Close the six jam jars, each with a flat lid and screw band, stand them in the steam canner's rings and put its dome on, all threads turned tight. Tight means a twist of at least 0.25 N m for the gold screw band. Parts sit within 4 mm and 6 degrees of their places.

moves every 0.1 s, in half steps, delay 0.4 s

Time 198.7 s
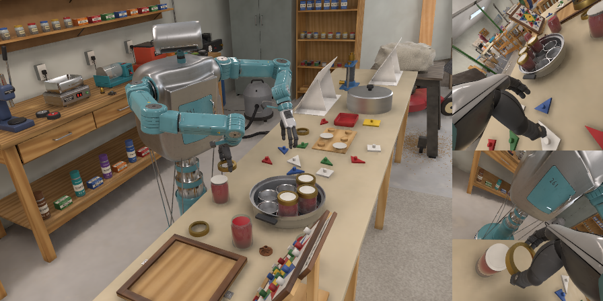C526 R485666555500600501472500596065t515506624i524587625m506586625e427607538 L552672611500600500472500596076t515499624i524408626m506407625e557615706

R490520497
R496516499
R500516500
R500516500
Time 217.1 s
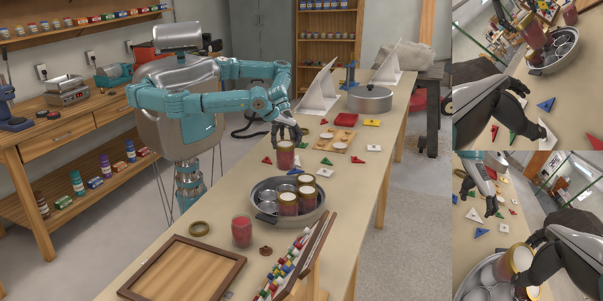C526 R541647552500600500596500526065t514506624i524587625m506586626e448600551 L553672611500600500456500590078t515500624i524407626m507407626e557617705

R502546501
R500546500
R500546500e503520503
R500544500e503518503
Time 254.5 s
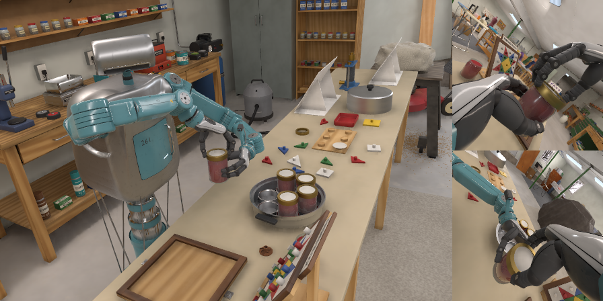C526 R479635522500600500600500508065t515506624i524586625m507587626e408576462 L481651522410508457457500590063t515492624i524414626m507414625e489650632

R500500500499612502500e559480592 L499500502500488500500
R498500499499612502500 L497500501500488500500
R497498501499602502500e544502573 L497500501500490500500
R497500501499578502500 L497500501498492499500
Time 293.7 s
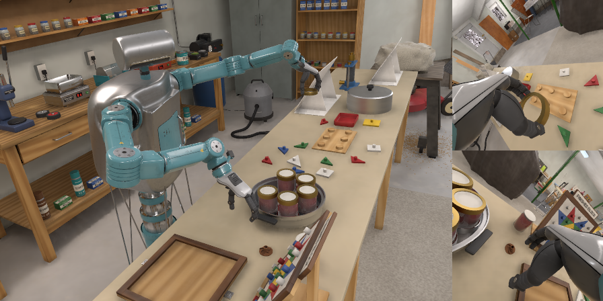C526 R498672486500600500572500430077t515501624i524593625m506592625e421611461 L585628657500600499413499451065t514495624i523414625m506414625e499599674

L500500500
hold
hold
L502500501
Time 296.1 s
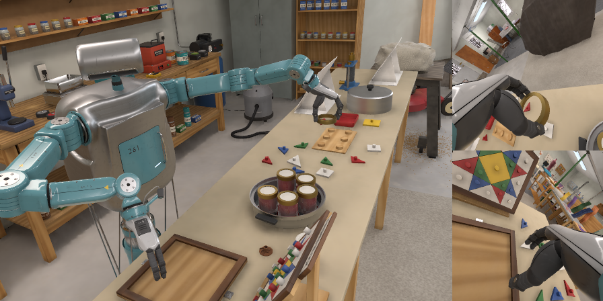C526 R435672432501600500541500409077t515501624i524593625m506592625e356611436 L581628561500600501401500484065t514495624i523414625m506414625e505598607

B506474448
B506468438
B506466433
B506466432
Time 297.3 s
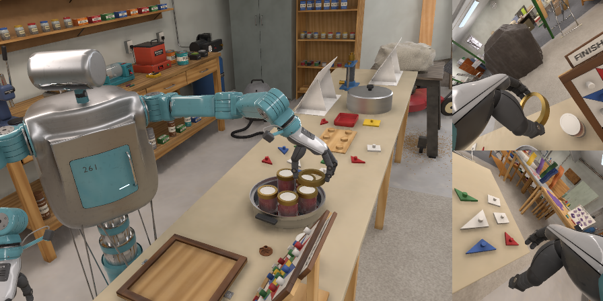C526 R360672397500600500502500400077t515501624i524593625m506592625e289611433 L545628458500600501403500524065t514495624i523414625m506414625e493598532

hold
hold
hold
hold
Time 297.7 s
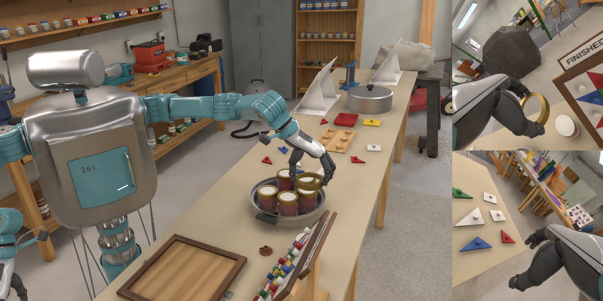C526 R359672397500600500501500400077t515501624i524593625m506592625e286611433 L544628457500600500403500525065t514495624i523414625m506414625e492598528

hold
L500520500
L499542502t503465494
L499568502
L500580500
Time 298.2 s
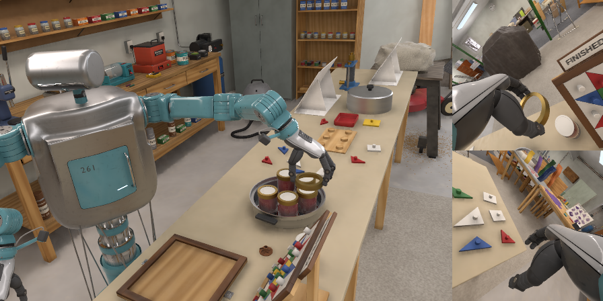C526 R358672397500600500501500400077t515501624i524593625m506592625e286611433 L544628457500600500403500525065t514495624i523414625m506414625e492598528

L497588501
L497582501
L499564502
L500544500
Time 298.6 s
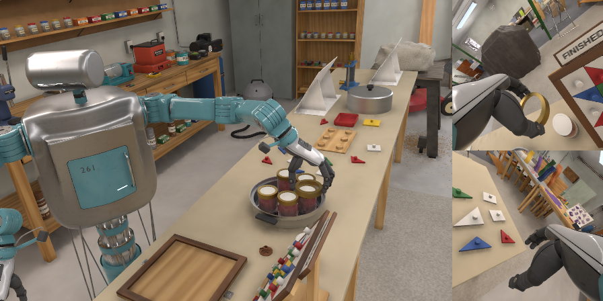C526 R358672397500600500501500400077t515501624i524593625m506592625e286611433 L544638457500600500403500525065t515495624i523414625m506414625e493605530

L498522499
L498508499
hold
hold
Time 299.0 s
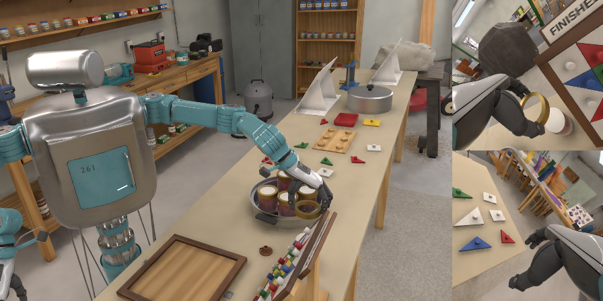C526 R358672397500600500501500400077t515501624i524593625m506592625e286611433 L544652457500600500403500525065t515495624i523414625m506414625e494611532

hold
hold
hold
L500498500
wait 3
L500518500
L500536500
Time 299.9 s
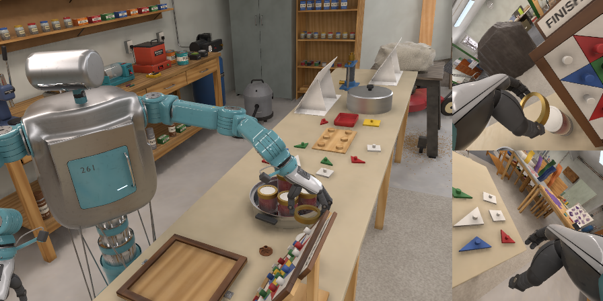C526 R358672397500600500501500400077t515501624i524593625m506592625e286611433 L543655457500600500403500525065t515495624i523414625m506414625e494612532

L500550500e499514502
L500552500
L501552503
L502550501
L502540501
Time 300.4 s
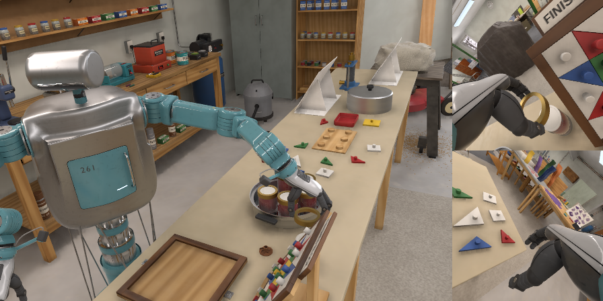C526 R358672397500600500501500400077t515501624i524593625m506592625e286611433 L543659457500600500403500525065t515495624i523414625m506414625e493614532

L500530500
L500522500
L500520500
L500518500
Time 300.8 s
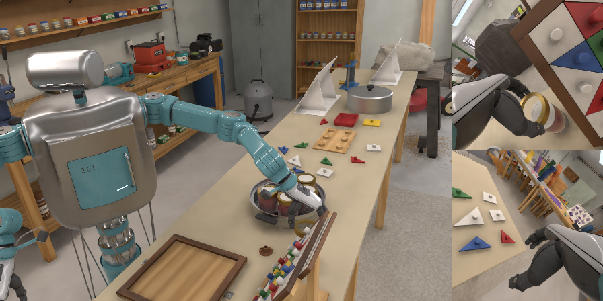C526 R358672397500600500501500400077t515501624i524593625m506592625e286611433 L544669457500600500403500525065t515495624i523414625m506414625e493617532

L500514500
L500510500
hold
hold
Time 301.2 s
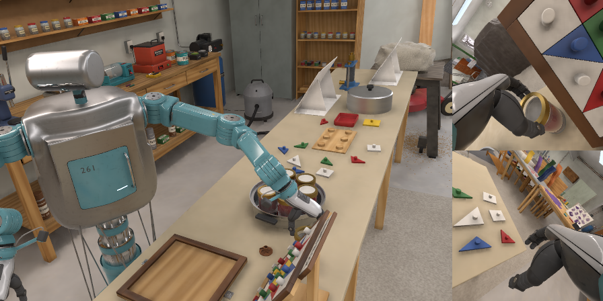C526 R358672397500600500501500400077t515501624i524593625m506592625e286611433 L544675457500600500403500525065t515495624i523414625m506414625e492620531

hold
hold
L500504500
L500506500
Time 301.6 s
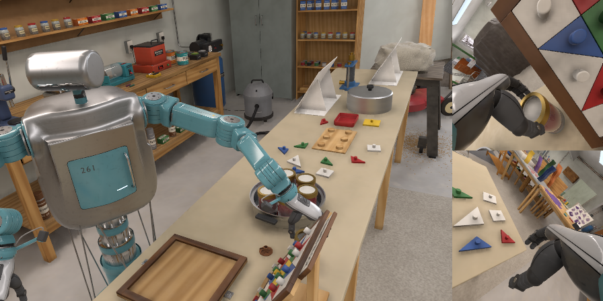C526 R358672397500600500501500400077t515501624i524593625m506592625e286611433 L544677457500600500403500525065t515495624i523414625m506414625e492621531

L500508500
L500508500499510502500
L500508500499528502500
L500510500500548500500
L500510500500566500500
L500510500500576500500
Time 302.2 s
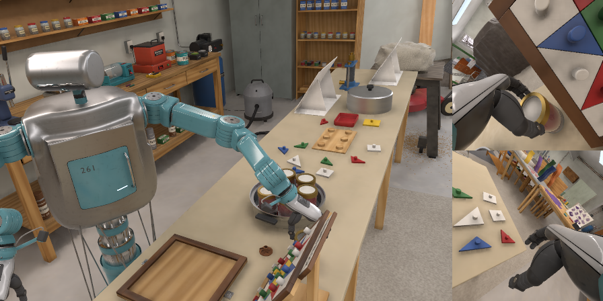C526 R358672397500600500501500400077t515501624i524593625m506592625e286611433 L544678457500600500403500525066t515495624i523414625m506414625e492621531

L499508502500578500500
L499508502500570500500
L500508500500556500500
L500508500500536500500
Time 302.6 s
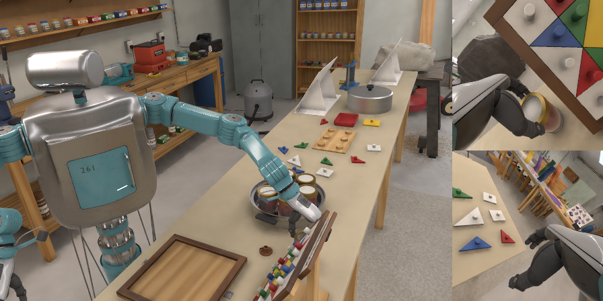C526 R358672397500600500501500400077t515501624i524593625m506592625e286611433 L543678457500600500415500553066t515495624i523414625m506415625e494622537

L500508500500518500500
hold
Lt501464495i499518499
hold
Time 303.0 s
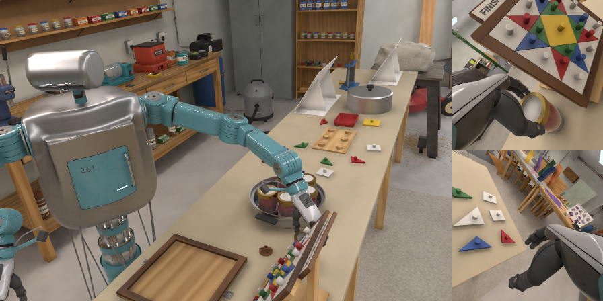C526 R358672397500600500501500400077t515501624i524593625m506592625e286611433 L543678457500600499450501587066t515495624i523414625m506415625e494623539

L500500500
L502494501
L502488501
L500480500
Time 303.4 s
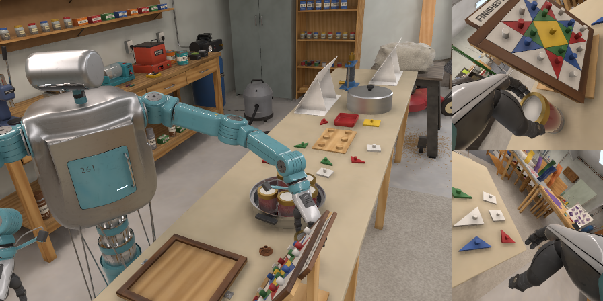C526 R358672397500600500501500400077t515501624i524593625m506592625e286611433 L543678457500600499457501590065t515495624i523414625m506415625e494623538

L498474499
L500480500
hold
L500494500
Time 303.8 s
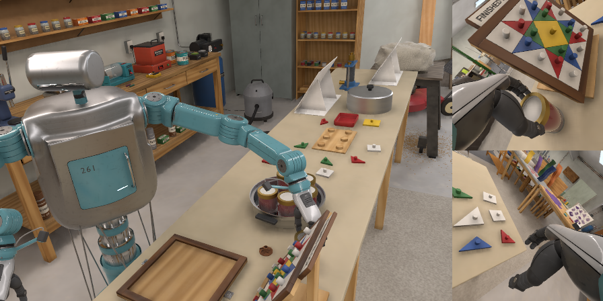C526 R358672397500600500501500400077t515501624i524593625m506592625e286611433 L544678457500600500457500590066t514495624i524414626m506414625e494623539

hold
hold
hold
L500496500
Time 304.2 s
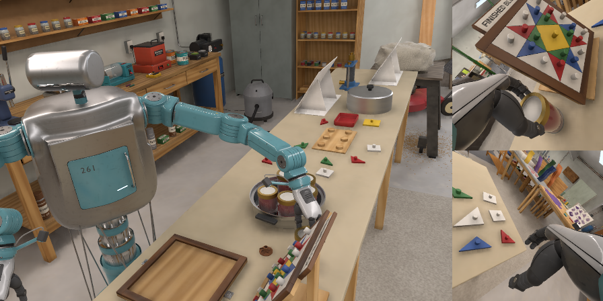C526 R358672397500600500501500400077t515501624i524593625m506592625e286611433 L544675457500600500457500590066t514495624i524414626m506414625e495621539

hold
R506496506500496494500t500496500i500504500m500505500 L500486500500498500500
R522488516500486479500t500493500i500507500m500508500 L500468500500496500500
R541480530504476461500t500493500i500507500 L500440500500488500500
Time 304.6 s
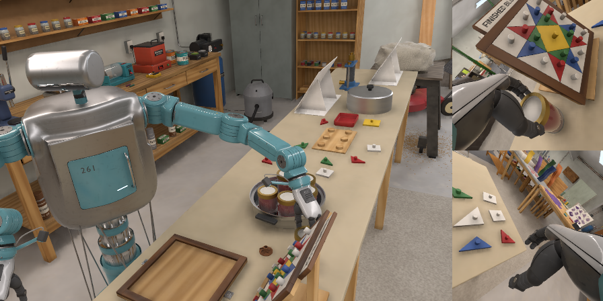C526 R358672397500600500501500400077t515501624i524593625m506592625e286611433 L544674457500600500457501590066t514495624i524414626m506414625e495621539

R560472542509466446500 L497412501500478500500
R573468548514458437500 L492392499500470500500
R580470551519456433500 L484386499500464500500
R576474545523458436500 L469402498499462502500
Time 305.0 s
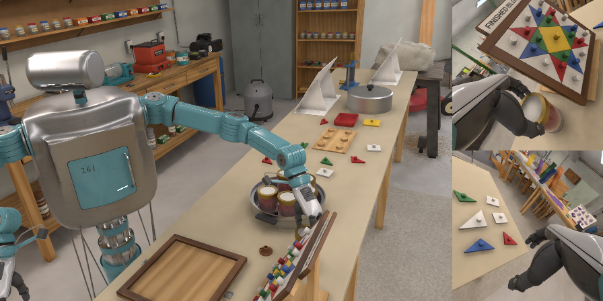C526 R361671398506600500506500400084t515497624i524596625m506597625e284611434 L544672457500600500456501590066t514495624i524414626m506414625e495620540

R562482535521466448500 L456438499500468500500e504470508
R553488530520474458500 L448466498502474501500e502480507
R550492528520476464500e522500484 L444474499502476501500
R545496523519478468500e526508483 L446482497499478502500
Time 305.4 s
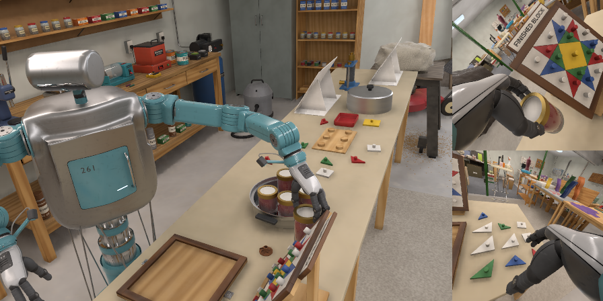C526 R377665409543589516533501406092t515493624i524600625m506600625e276612439 L542652457500600499439501579066t514495624i524414626m506414625e497612542

R541498517517482474500e527528488 L451492497499482502500
R538502520518482476500 L453498497502486501500t504464494m501517497
R537500522517482478500 L453500497502488501500
R538500520518482476500 L454500498500488500500
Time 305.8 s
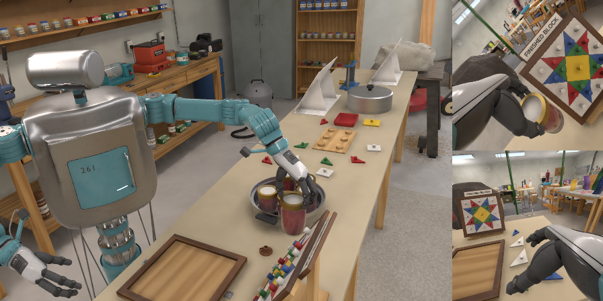C526 R390661417562567540554501416092t515493624i524600625m506600625e278613438 L532642457500600500423500564065t514495624i524414626m506414625e498608543

R550502527526476472500 L437502499500482500500
R571508540537468463500 L410502499502474501500
R573506540539468464500 L389504494501468503500
R557504531532474472500e586584521 L384504494499466502500e480502445
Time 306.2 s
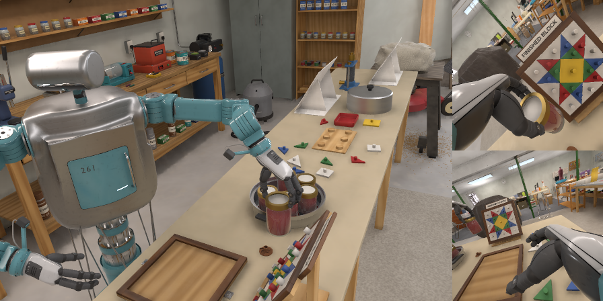C526 R398660422566550556564501424092t515493624i524600625m506600625e284623436 L522642456500600500417500555066t515495624i524414626m507414625e497608542

R532502519518484485500 L384504496500466500500e475496435
R512502510508494494500 L384504496502466501500e469482431
R501500503 L382504494502466501500e462466427
L382502494502466501500e456454427
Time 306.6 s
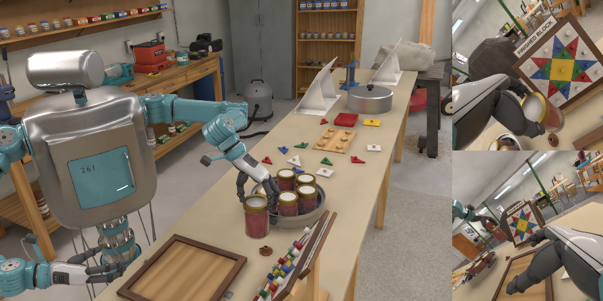C526 R411660429560519577579501439092t515493624i524600625m506600625e299643438 L505643456500600500408500540066t515495624i524414626m507414625e496609537

L382504496501466503500e445442424
R500500500 L384504496501466503500e434434424
L385504497502466501500e424436428
L384504496502466501500e417448431
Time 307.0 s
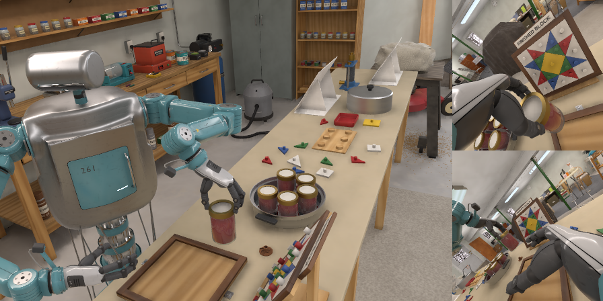C526 R415660432555508583583500444092t515493624i524600625m506600625e306649440 L481644455500600499401500516066t515495624i524414626m507414625e490606523

L388502496500466500500e409458435
L392502495500468500500e410458448
Re501498498 L411502497499474502500e418462461
L433502500499480502500e433468474
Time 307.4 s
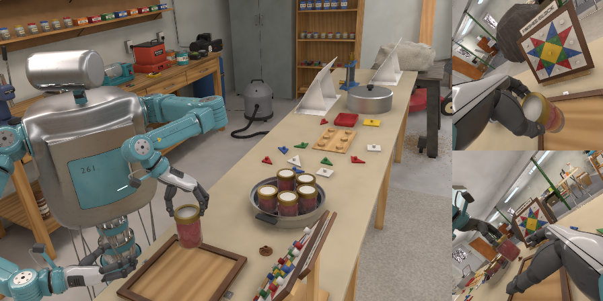C526 R415660432555509583583500444092t515493624i524600625m506600625e306649440 L457646454500600500400500492066t515495624i524414626m507414625e477594508

L460498500500488500500e462482488
L484496499e481492494
hold
L502498501501500503500
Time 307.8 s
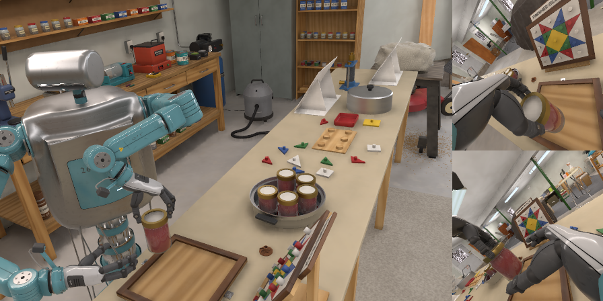C526 R415660432555509583583500444092t515493624i524600625m506600625e306649440 L435647453500600500405500470066t515495624i524414626m507414625e458586497

hold
hold
hold
R498500499
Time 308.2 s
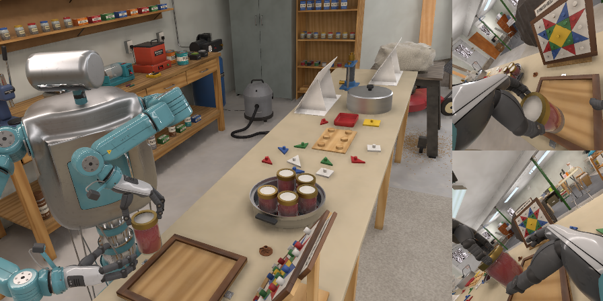C526 R415660432556509583583500444092t515493624i524600625m506600625e306649440 L430648453500600500406500465066t515495624i524414626m507414625e453583495

hold
hold
R501500503
R510502516e505512512
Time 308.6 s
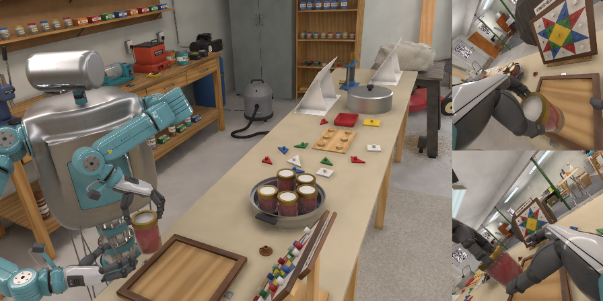C526 R415660432556509583583500444092t515493624i524600625m506600625e306649440 L430647453499600500406499465066t515495624i524414626m507414625e453583495

R519506531e511522518 Lt504465495m499518497
R530508543e514522515
R537508550e516518509
R535506547e515512507
R530506543t500504500i500497500m500496500e513510506
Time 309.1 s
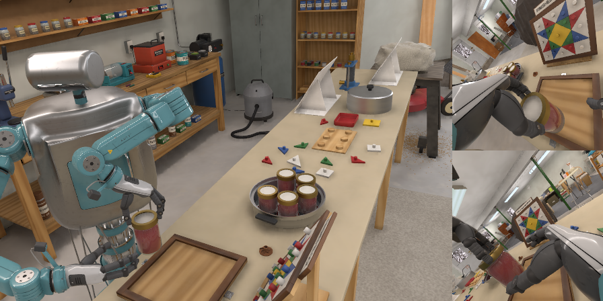C526 R416660434555509583583500444092t515493624i524600625m506600625e306650441 L430647453499600500406499465066t515495624i524414626m507414625e453583495

R525504540t500506500i500494500m500494500e513508506
R524506537e511508504
R521504532t500505500i500495500m500494501e511506504
R517504526t500505500i500495500m500494500e510504503 Lt501464494
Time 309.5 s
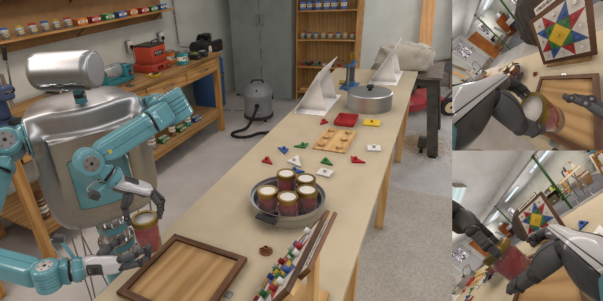C526 R423662443556509583583500444092t515493624i524600625m506600625e309654443 L430647453499600500406499465066t517495624i524414626m506415625e453583495

R510500516t500505500i500495500m500495500e506502502
Rt500505500i500495500m500495500e502502501
R500500500t500505500i500495500m500495500
Rt500505500i500494500m500495500
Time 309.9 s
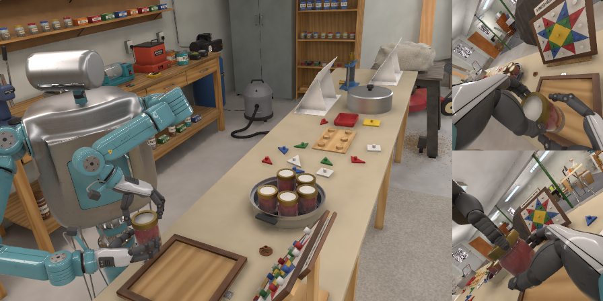C526 R428663451556509583583500444076t515501624i524593625m506592625e312656444 L430647453499600500406499465066t517495624i524414626m506415625e453583495

Rt500505500i500495500m500495500 L500496500
Rt500507500i499497500m500497500
Rt501520499i499491500m500492499 Lt500464494
Rt501533495i498485499m500485497
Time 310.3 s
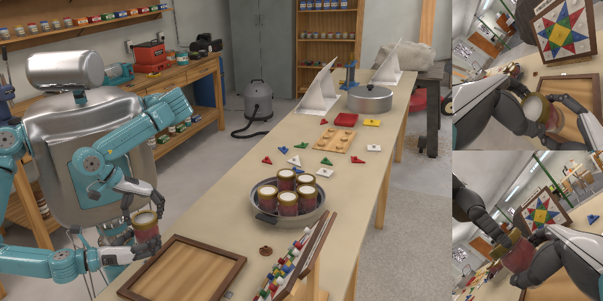C526 R429663452556509583583500444067t515505624i524587625m506587625e313656445 L430648453499600500406499465066t516495624i524414626m506415625e453583495

Rt502536494i499482499m500483497
Rt502536493i499481498m500481496
Ri499480498
L500496500498514499500e500482506
R500500500498496499500 L500498500498540499500e500464513
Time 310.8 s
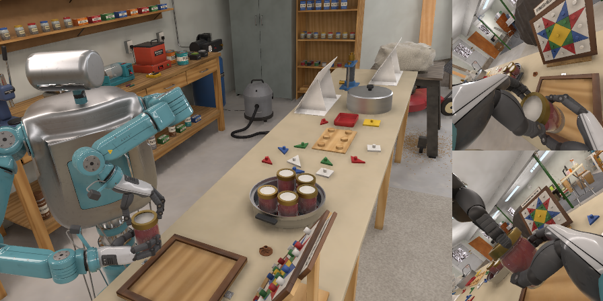C526 R429663452556509583583500444063t515508624i524586625m506586625e313656445 L430647453499600500406499465065t516495624i524414626m506414625e453583495

R500498500498494499500 L500496500501570498500
R502498501501492498500 L502496501501592498500
R502498501501490498500 L503498499500606500500
R502500501500490500500 L501498498500610500500
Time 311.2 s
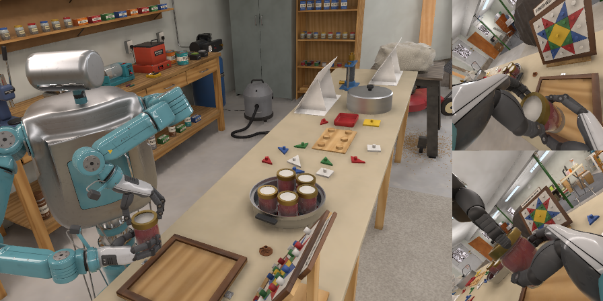C526 R429663452556509583583500444062t515508624i524586625m507586625e313656445 L430648453499600500405499468065t515495624i524414626m506414625e453582495

R500498500500490500500 L501498498500612500500
R500498500500490500500 L500498500502612501500
R503498499498492499500 L500498500502610501500e579512569
R503500499498492499500 L500498500500610500500
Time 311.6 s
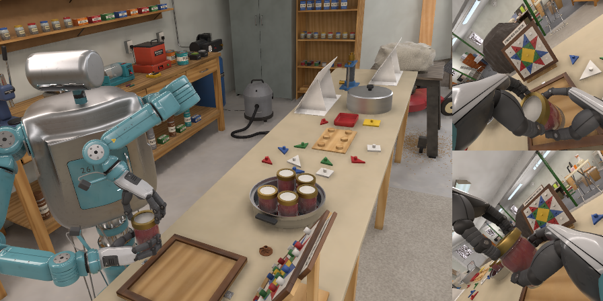C526 R429663452551508585586500449062t516509624i524586625m506586625e315656444 L430648453500600500404500528065t515495624i524414626m506414625e460576501

R501500498500492500500 L498498499499608502500e562520568
R501500498500492500500 L500498500501600503500
R501500498501492498500 L500498500501594503500
R499500497500492500500 L500498500501586503500
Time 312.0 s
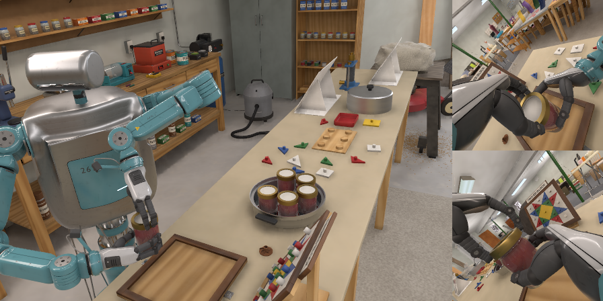C526 R429663452545509589589500454062t516508624i524586625m506586625e318655444 L430648453502600501453500588065t515495624i524414626m506414625e476577514

R499500496498492499500 L501498498502582501500
R501500496498494499500 L501498498502580501500e514556496
R501500498500494500500 L501498498502584501500e512594483
R500500500500492500500 L500498500502586501500
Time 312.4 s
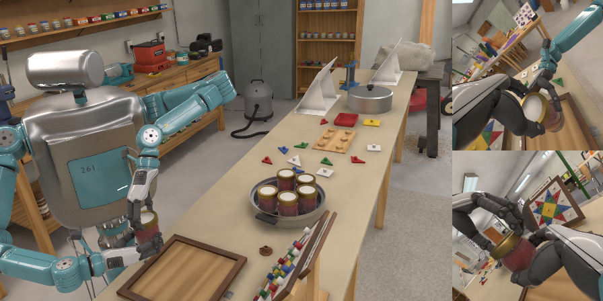C526 R429663452540508591592500460062t516508624i524586625m507586625e321655443 L429648453502600500525499597065t515494624i524414626m506414625e486582525

L500498500502572501500
R498500499500496500500 L498498499502552501500
R498500499500496500500 L499498502502540501500
R500500500500496500500 L499498502502538501500
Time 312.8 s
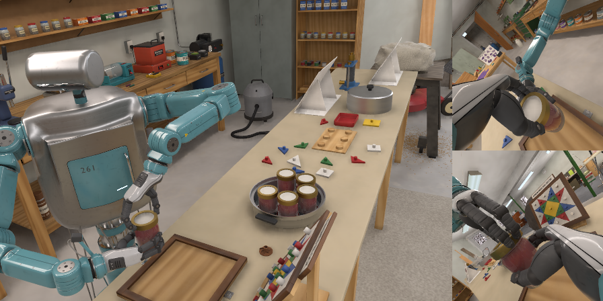C526 R429663452536509593593499464062t516508624i524586625m507586625e323654443 L429648452502600499575499566065t515494624i524414626m506414625e490594525

R500500500500496500500 L500498500501538498500
R498500499 L500498500501538498500
R498500499498494499500 L500498500501560498500
R500500500498492499500 L500498500501588498500e443502436
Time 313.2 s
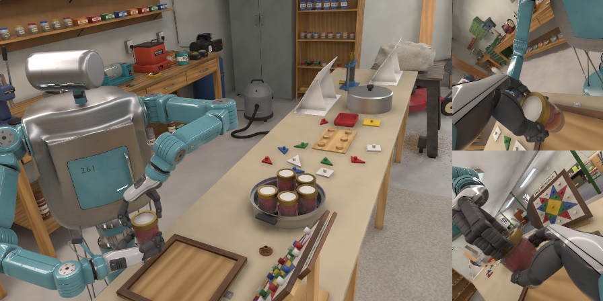C526 R429663452532508594595500468062t515508624i525586625m507586625e325654442 L429648452501600499596499529065t515494624i524414626m506414625e487602519

R500500500500490500500 L500498500501606496500e425488426
R500500500500490500500 L499498502501612496500
R499500502500490500500 L499498502501612498500e414484435
R501500503500490500500 L499498502501612498500e415466445
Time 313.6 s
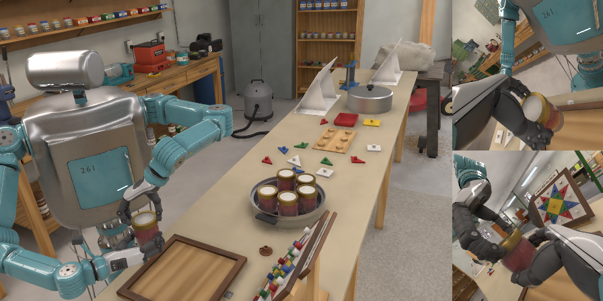C526 R429663452530509595595499470062t515508624i525586625m507586625e327653442 L429648453500600499600499497065t515494624i524414626m506414625e482605513

R502498501500490500500 L500498500499612496500e419450459
R502498501498490499500 L500496500499608497500e429446471
L501496503501580498500e454460485
R499500502500496500500 L502498501501544498500
